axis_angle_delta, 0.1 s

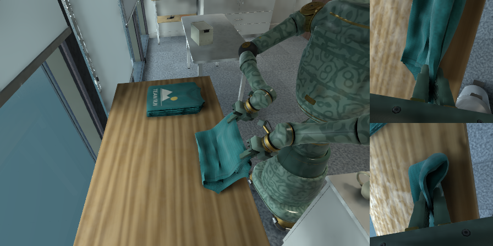R 488 -87 938, 44 -36 -82, -83 17 -53, 8. L 537 124 938, 44 -37 -82, -83 18 -52, 9. Base. Camera 902 560 1617, -20 -71 -68, -95 31 -4

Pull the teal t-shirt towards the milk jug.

right position: 0.3 -0.1 0.8; rotation: 0.14 0.99 0.00 1.6; gripper: 0.6
left position: 0.3 -0.1 0.8; rotation: 0.14 0.99 0.00 1.6; gripper: 0.4
base: 0.0 0.0 0.0
